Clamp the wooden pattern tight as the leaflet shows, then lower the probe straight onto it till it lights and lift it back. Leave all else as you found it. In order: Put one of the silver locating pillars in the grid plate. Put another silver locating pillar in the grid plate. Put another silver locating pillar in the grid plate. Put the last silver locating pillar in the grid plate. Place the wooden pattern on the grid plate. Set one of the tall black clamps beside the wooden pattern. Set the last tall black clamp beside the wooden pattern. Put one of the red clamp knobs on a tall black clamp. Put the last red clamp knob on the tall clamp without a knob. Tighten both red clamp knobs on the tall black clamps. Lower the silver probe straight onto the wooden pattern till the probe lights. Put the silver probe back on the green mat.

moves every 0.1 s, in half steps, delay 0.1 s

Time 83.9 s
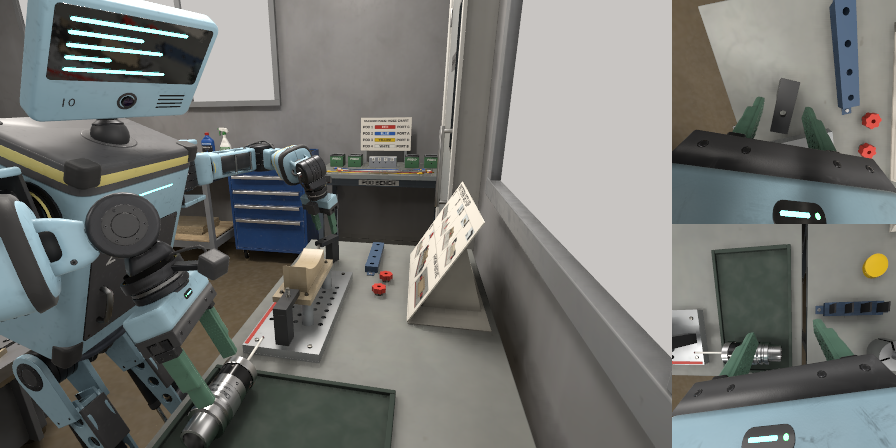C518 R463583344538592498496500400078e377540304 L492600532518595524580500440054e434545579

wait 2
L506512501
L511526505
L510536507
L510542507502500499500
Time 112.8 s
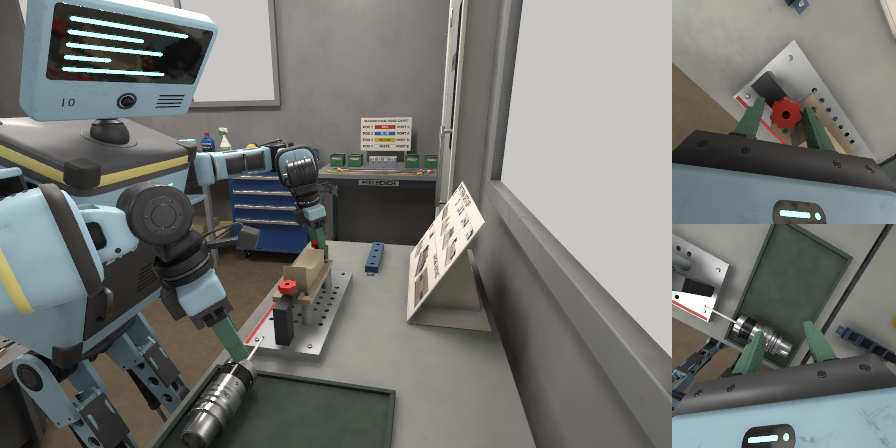C518 R464582362527595517553500415054e388540307 L488598491516598509549500413052e455543560

R502498568492406506500e567490530 L498498497488414511500
R502498563491406504500e569492536 L499498498487420509500
R502498560491406501500e571496542 L500498497489432505500
R504498559491406501500e569496546 L500500497492452503500
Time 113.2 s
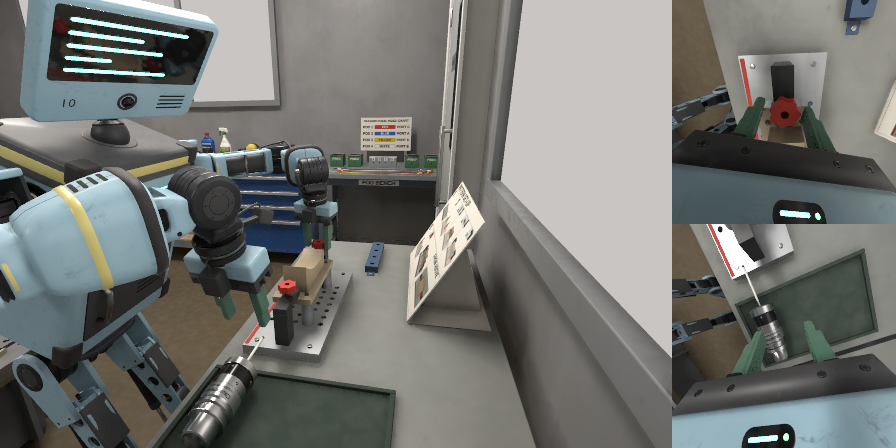C518 R465582377507597524596500471054e403538314 L487597490502600505592500460052e455544559

R502498558490404500500e567494550 L499500498494470502500
R504496556490406497500e565494554 L500500500496482501500
R505500554492406496500e560498555 L500502500497490500500
R507498554492406493500e553494555 L500498500499494498500
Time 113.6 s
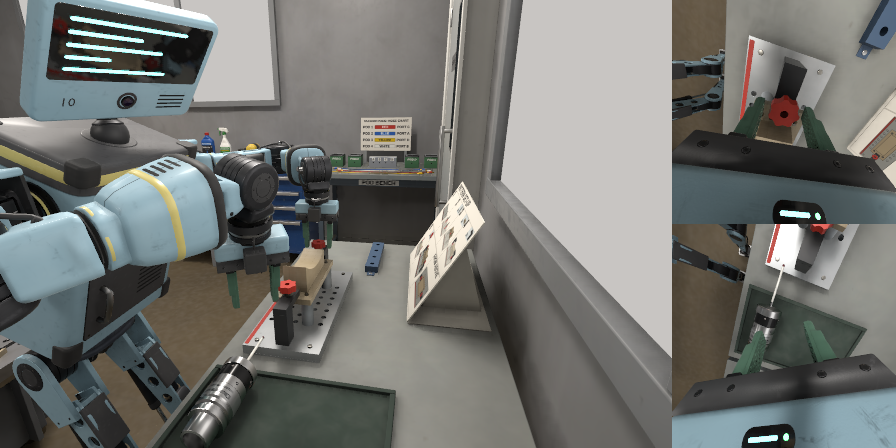C518 R466581391491598516587500549054e421537328 L487598490500600501599501487052e455545560

R509496556492406493500e550494558 L500498500
R508498559494406492500e545494559
R509500560496404491500e540494558
R512498563499406491500
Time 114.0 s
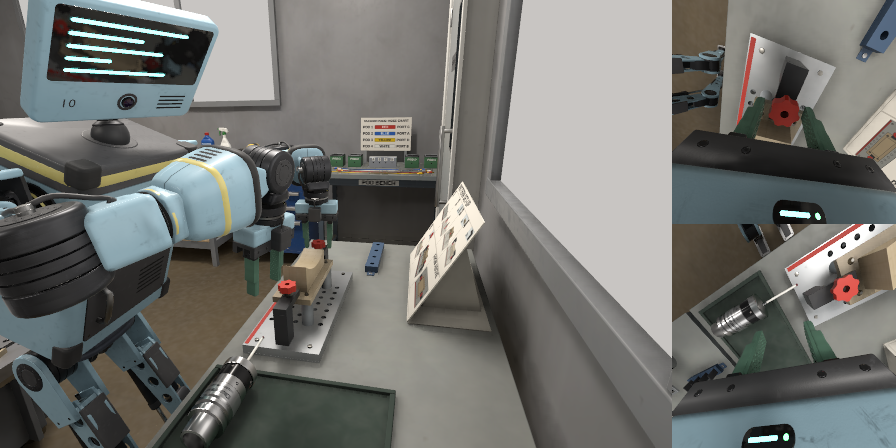C518 R468581403490599504533500595054e431535341 L487597490500600500599500489052e454544560

R511500566499406491500
R512508571500408490500
R513514575503408490500
R510524565502422493500
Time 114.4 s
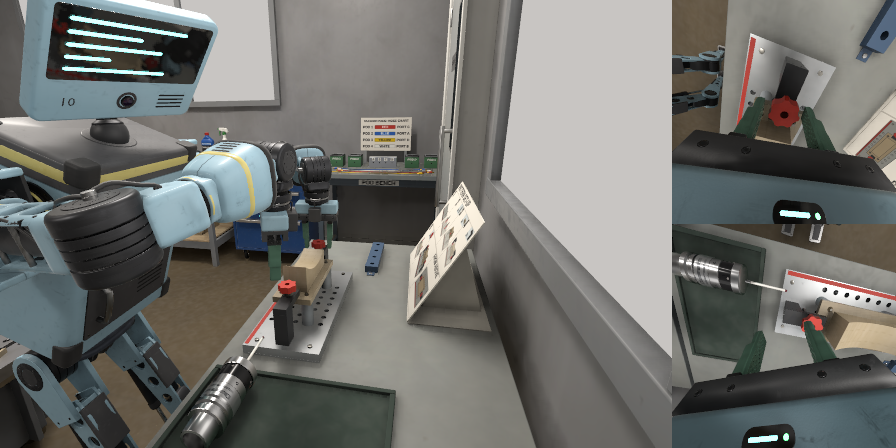C518 R470581416496600499472500596054e436536351 L487597490500600501599500489052e454544560

R508528541504446495500
R504524519503470498500
R501514504502486499500
hold
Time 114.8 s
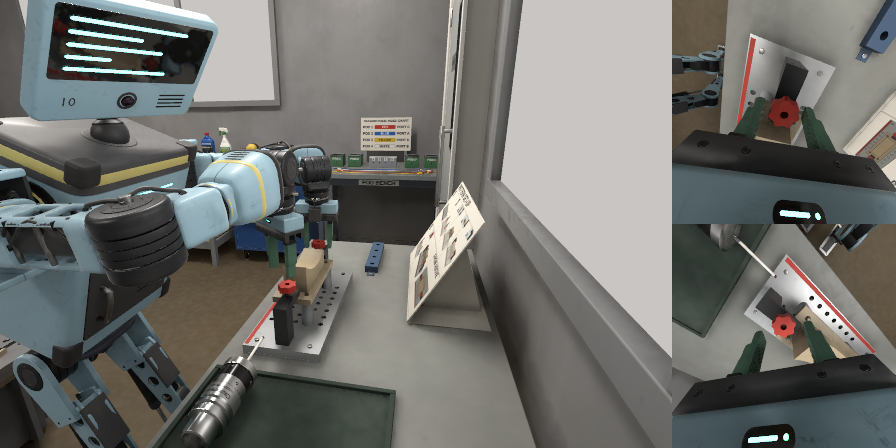C518 R472587426500600500433500574054e439540358 L487597490500600500599500488052e454544560

R500502500500498500500
hold
hold
hold
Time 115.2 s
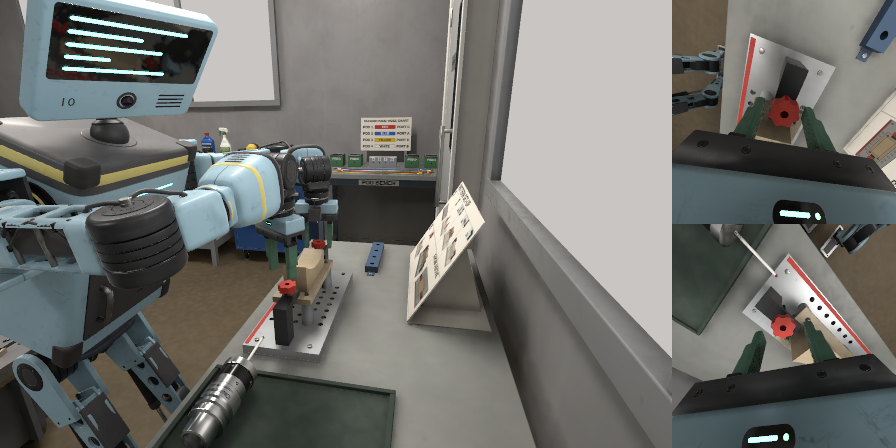C518 R472587426500600500431500573054e439540358 L487597490500600500599500488052e454544560

R501512502 L500500500501498502500
R502524503501500502500 L500498500501498502460
R505536504 L500498500500500500460
R507538502 L500500500500508500460
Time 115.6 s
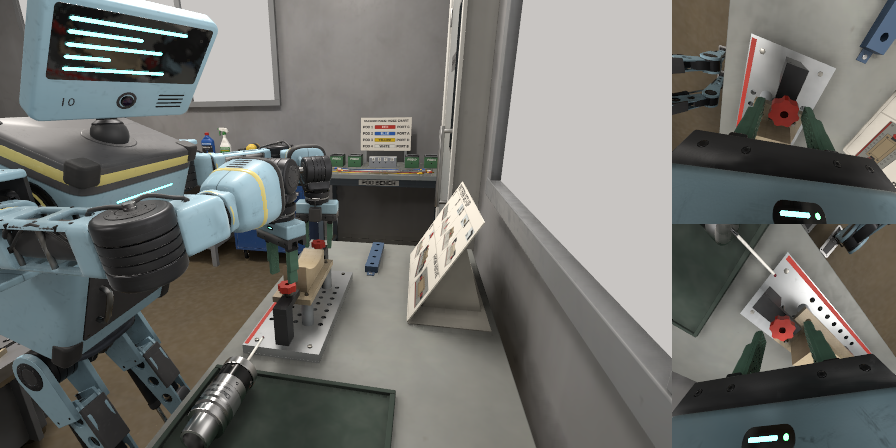C518 R472592427499600500431499573054e440543358 L487597490500600501599500489039e454544560

R507534502 L500500500500548500460
R507526502500500500460 L500500500500590500500
R503514500500500500460 L500502500500608500500e502496499
R500504500500504500460e500496500 L500502500498612501500
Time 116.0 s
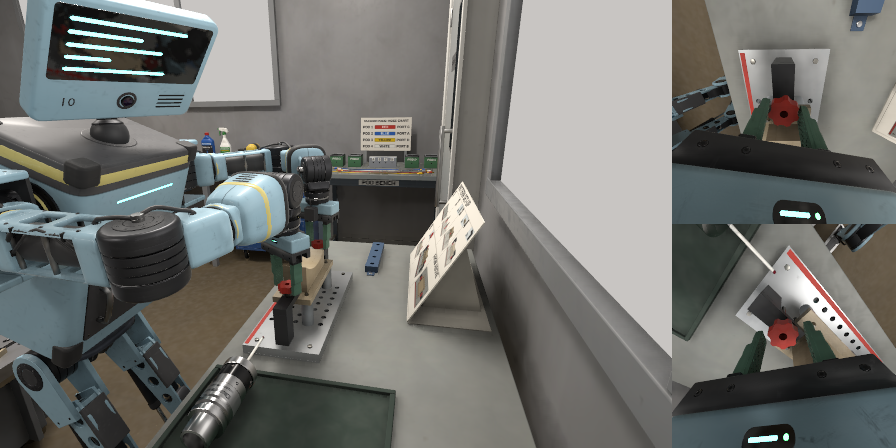C518 R474598427499600500431499573046e440545359 L487597490500600501585501447039e455545560

R498500501500538500460 L500502500498614501500
R498502501500582500500 L500502500498614501500
R498502501500608500500 L500502500498612501500
R498502501500614500500 L500502500498612501500
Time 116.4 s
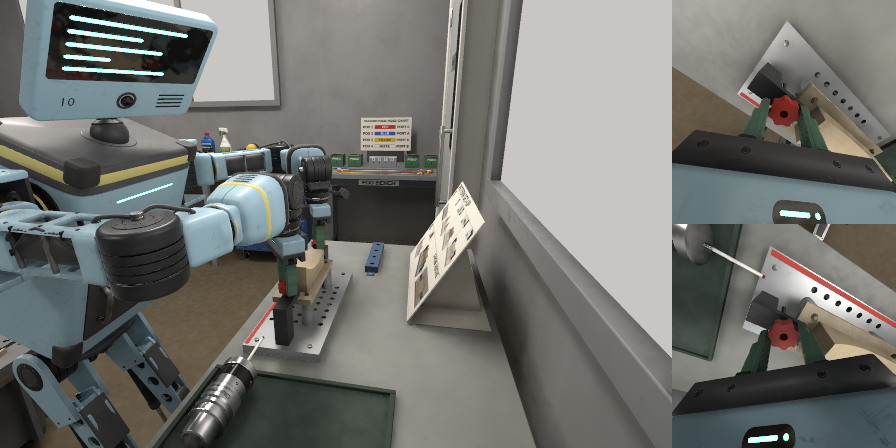C518 R474598427499600500476500597039e440545359 L487597490500600501505501400039e455545560

R498502501500614500500 L500502500498614501500e500498500
R497502502500614500500 L500500500498614501500
R497502502500614500500 L500502500498614501500
R498502504498614501500e501494502 L500500500498612501500
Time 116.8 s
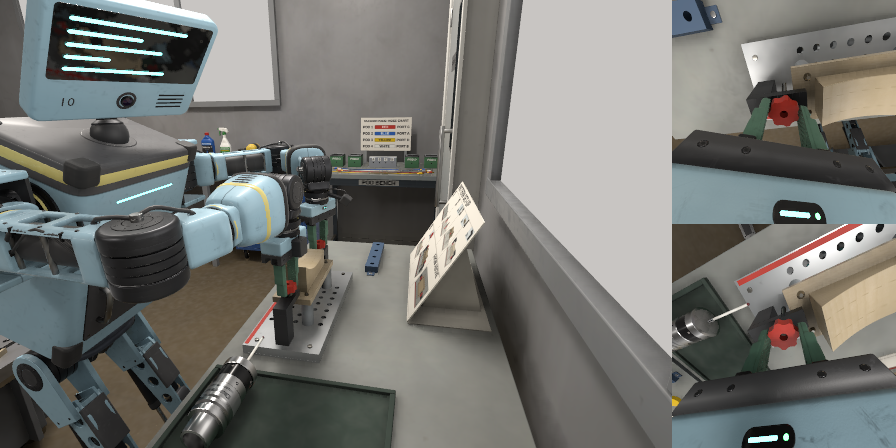C518 R474598426500600500557500582039e440545358 L487597490500600502428501431039e455545560

R498502504500614500500 L500500500498612501500
R498502504500614500500 L500500500498614501500e500496500
R498502504501614502500 L500500500500614503500
R499502506500614500500 L500500500500612503500
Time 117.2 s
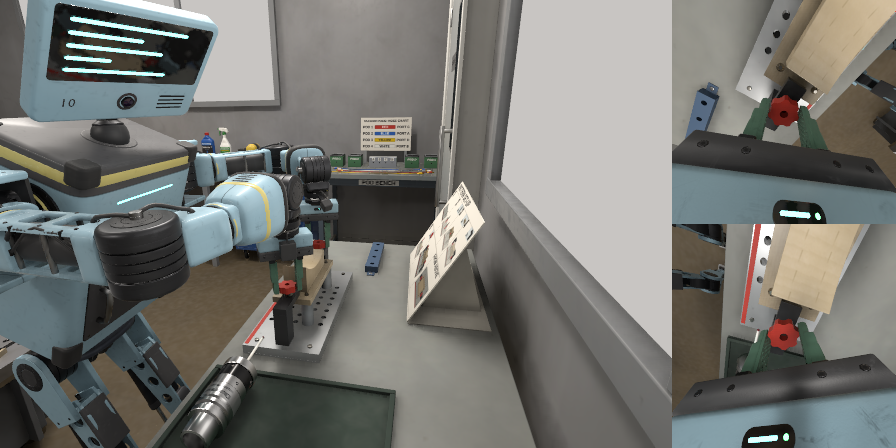C518 R474598426499600500599501510039e440545358 L487597490501600501400501509039e455545560

R499502506500614500500 L500500500500612503500
R501502504501614502500 L500500500500612503500e500498500
R501502504500614500500 L500500500500614503500
R501502504500612500500 L500500500500612503500
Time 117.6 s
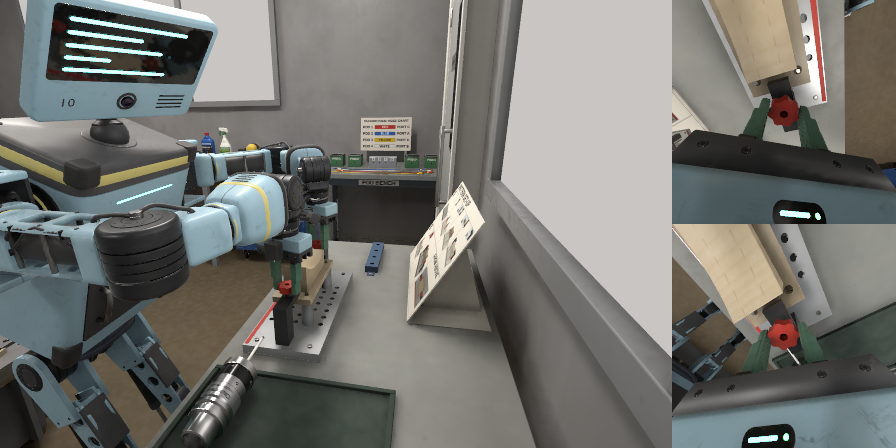C518 R473598426499600500573500432039e440545358 L487597490501600501441500581039e454545560

R501502504500614500500 L500500500500614503500
R502502503500614500500e501494502 L500500500500614503500e502496496
R502502503500616500500 L500500500501614502500
R502502503500616500500 L500500500501614502500
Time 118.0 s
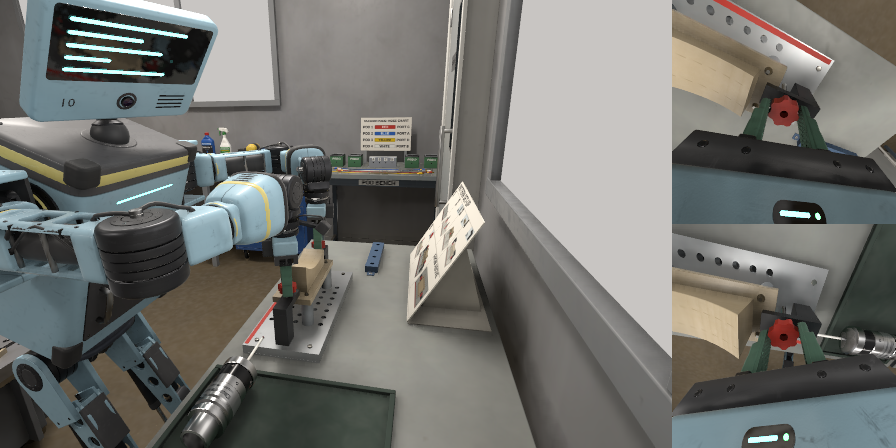C518 R473598427499600500508500400039e440544358 L487597490500600501512499599039e454545560

R502502503500614500500 L500500500501610502500
R502502503500614500500 L500500500500574500500
R501502502500614500500 L500500500500530500500
R503502500500614500500
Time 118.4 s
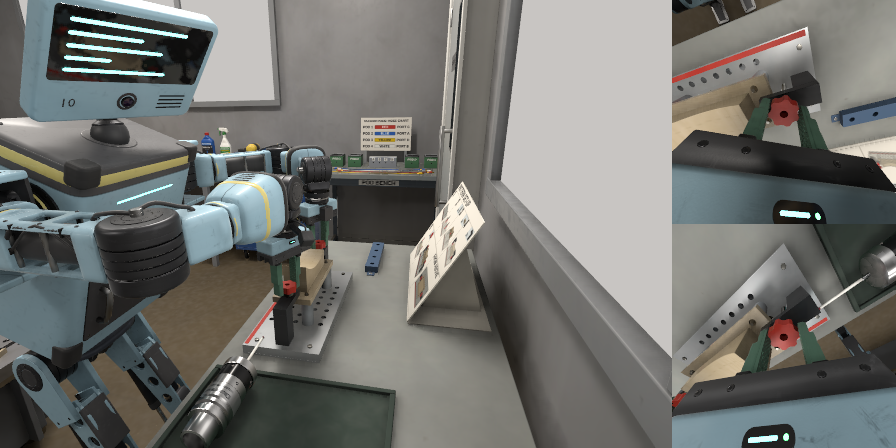C518 R473598427499600500430499429039e440544358 L487597490500600501569500572039e455546560

R501502502500614500500
R501502502500584500500
R500500500500538500500
hold
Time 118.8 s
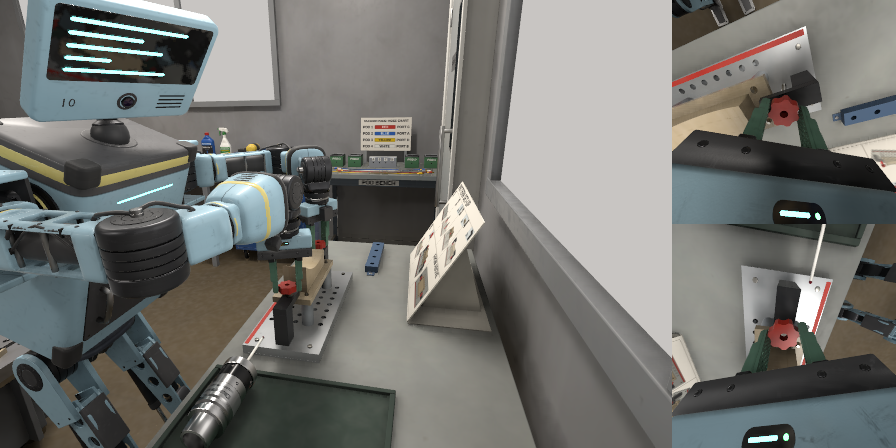C518 R473598427499600501401499490039e440544358 L487597490500600501570500571038e455546560

hold
R500500500498500501514 L500500500500500500514
R500500500498500501513 L500500500500500500513
R500500500500500500500
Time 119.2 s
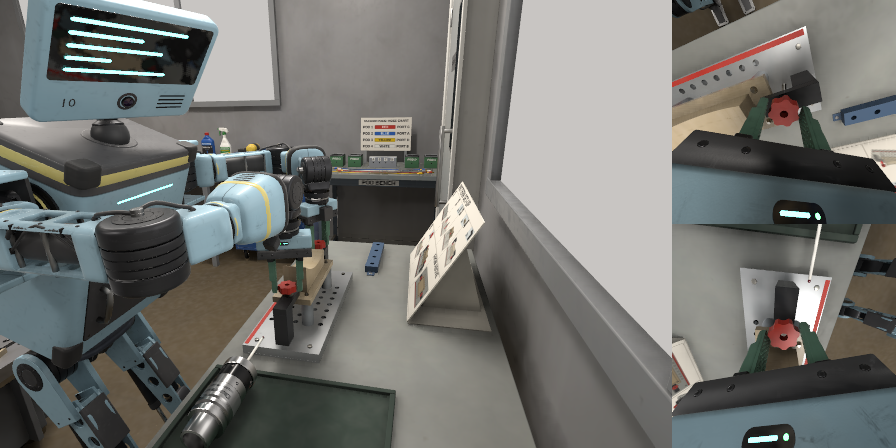C518 R473598427499600500400499491050e440544359 L487597490500600501570500571051e455546560

hold
R500500500500488500500 L500500500500488500500
R500500500500448500500 L500502500500448500500e500492500
R500500500500408500500e500496500 L500502500500408500500
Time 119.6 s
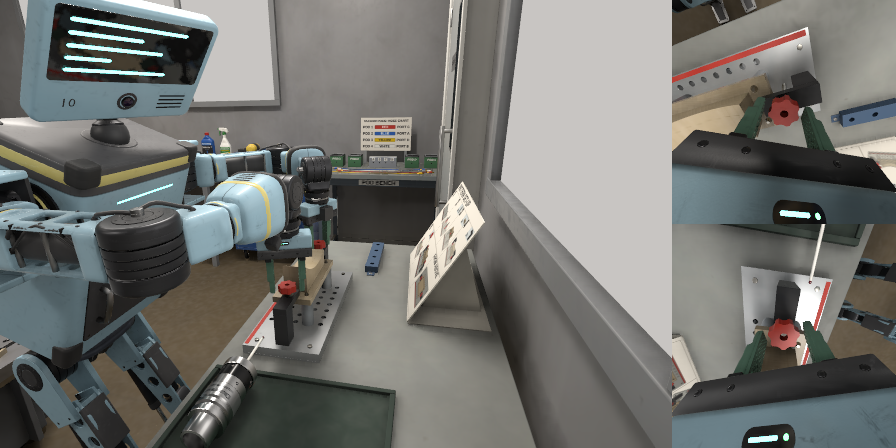C518 R474598427499600500403499474052e440544359 L487598490500600501557499582052e455545560

R500502500500392500500 L500498500500390500500
R500500500500388500500 L500500500501388502500
R500500500500386500500 L500502500501388502500
R500500500502386499500 L500500500502388499500
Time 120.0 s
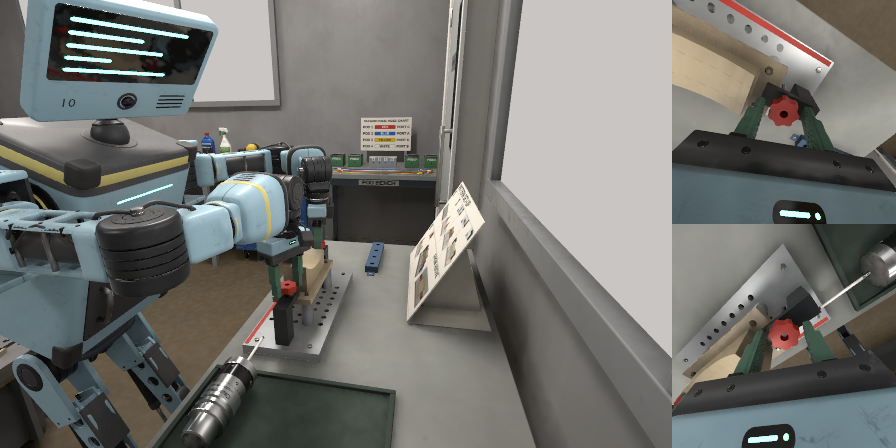C518 R474598427499600500455499411052e440544359 L487598490499600501477499597052e455545560

R500500500500388500500 L500498500502388499500e500494500
R500500500500388500500 L500500500500388500500
R500500500500388500500 L500500500500388500500
R500502500500388500500 L500502500500386500500
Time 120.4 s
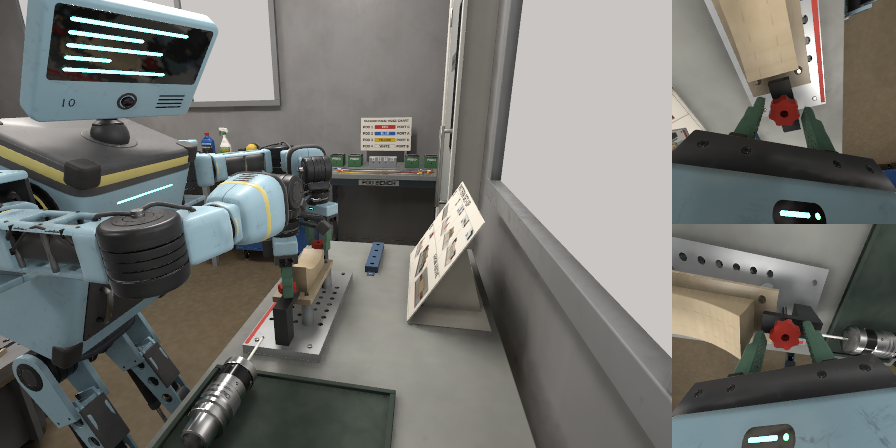C518 R473598427499600500527500404052e440544359 L487598490500600501417499556052e455545560

R500500500500388500500 L500500500502386499500e500496500
R500500500501388502500 L500500500502388499500
R500500500501386502500 L500498500500388500500
R500500500500386500500 L500500500500386500500
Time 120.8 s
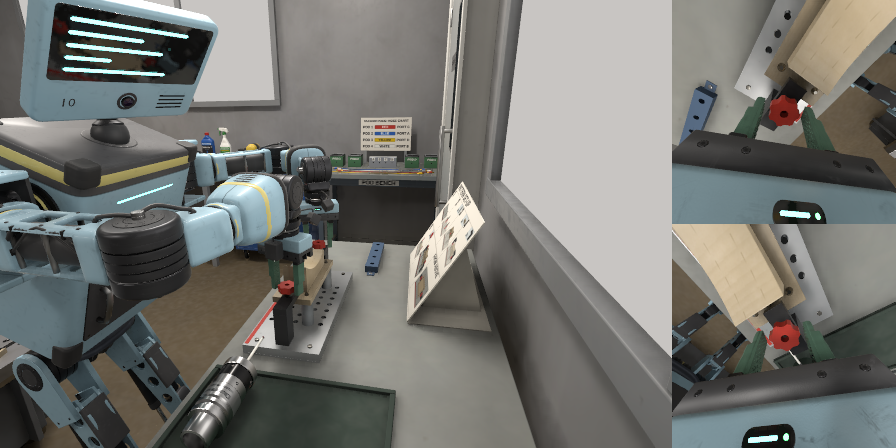C518 R473598427499600500594501467052e440545359 L487597490500600501407500464052e455545560

R501500502502388499500 L500500500500388500500e500496500
R500500500502388499500 L500500500500388500500
R500500500500386500500 L500500500503386500500
R500498500500388500500 L500500500503386500500
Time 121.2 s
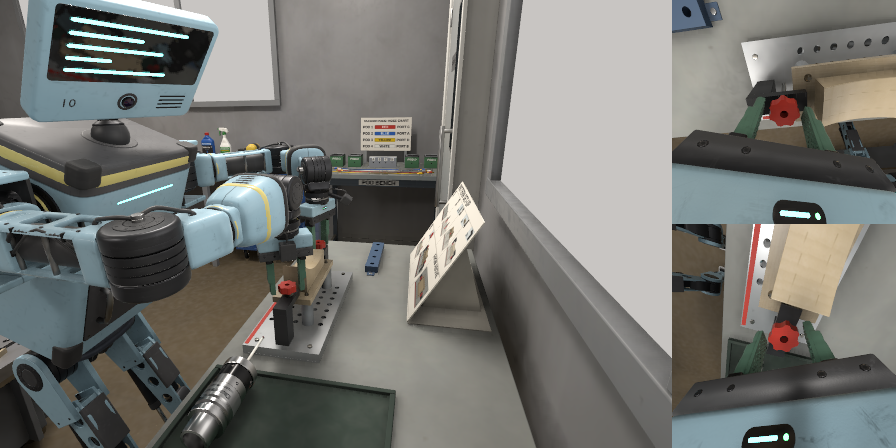C518 R473598427499600500587500550052e440546359 L487597490500600501466501406052e455545560

R500500500500388500500e500494500 L500500500500388500500e500496500
R500500500500386500500 L500500500500388500500
R500500500500388500500 L500500500502388499500
R500500500500388500500 L500500500502386499500
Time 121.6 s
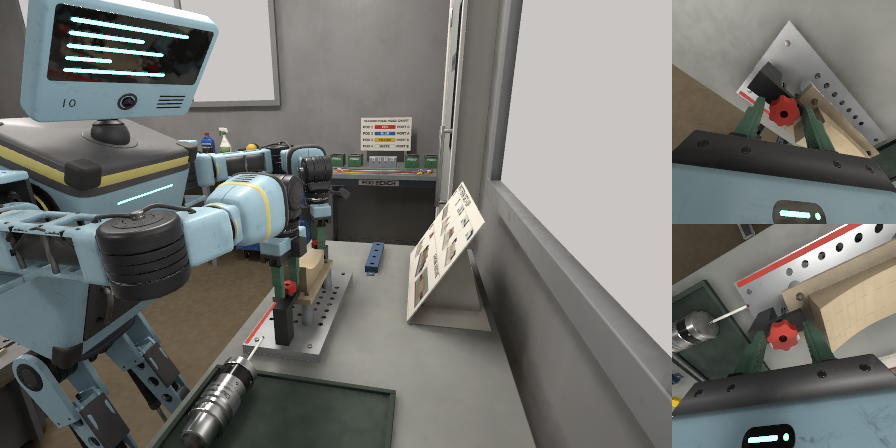C518 R473598427499600500520500598052e440545358 L487597490500600501548501412052e455545560

R502500499500386500500 L500500500500386500500e498496501
R500500500500388500500 L500500500500388500500
R500500500500392500460 L500500500500392500460
R500502500500428500460 L500502500501430502460
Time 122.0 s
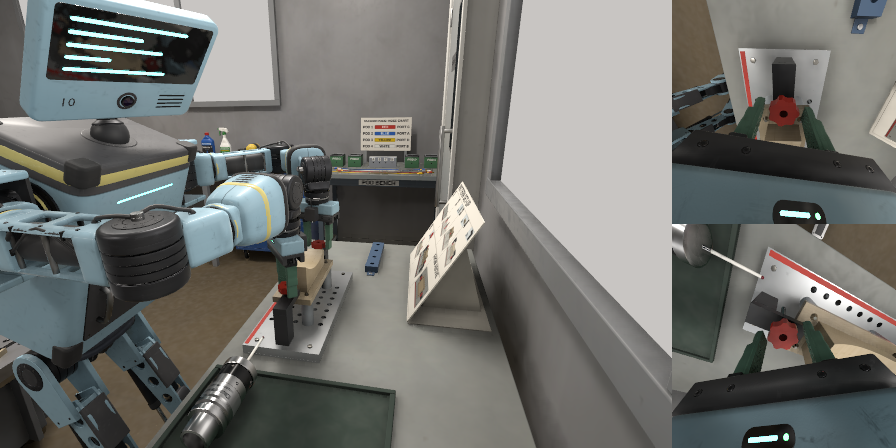C518 R473598427499600500440499580052e440545358 L487597490500600501598500478051e455544560

R500500500500474500460 L500500500501474502460
L500500500500496500490
L500500500500500500490
R500500500500500500460 L500500500500500500490
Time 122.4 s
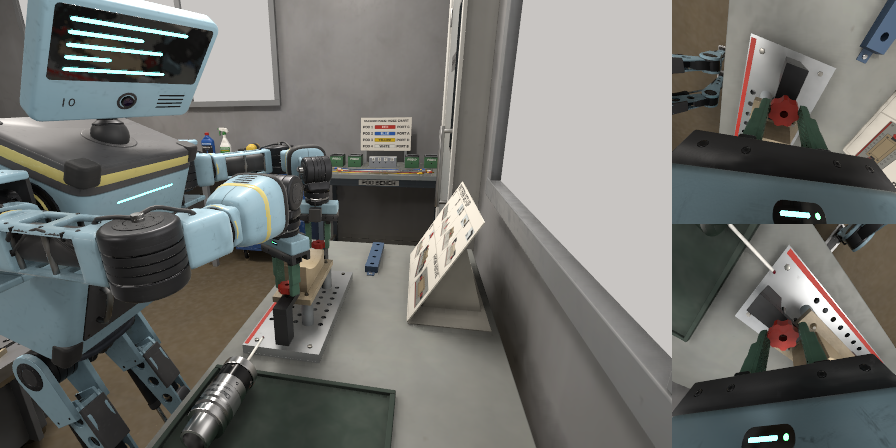C518 R474598427499600500432499573038e440545358 L487598490500600501599500489038e455545560

R498500501500506500500 L500500500500506500500
R498500501500544500500 L500500500500544500500
R498500501500586500500 L500500500500588500500e500496500
R498500501500608500500 L500500500500608500500
